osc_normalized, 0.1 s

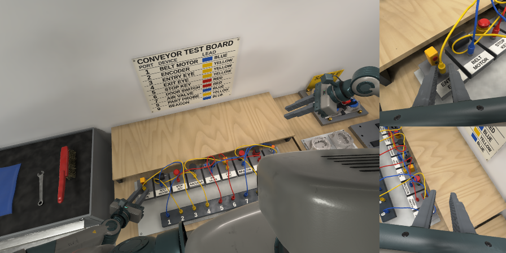R 474 -334 1188, 32 48 -82, 84 -54 1, 30. L 399 333 918, 67 -38 -64, -50 -87 0, 23. Base. Camera 78 122 1861, 54 -7 -84, -23 -97 -6

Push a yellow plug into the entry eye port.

[0.000, 0.000, 0.000, 0.000, 0.000, 0.000, 0.54, 0.000, 0.001, 0.009, 0.007, 0.017, 0.001, 0.55, 0.000, 0.000, 0.000]
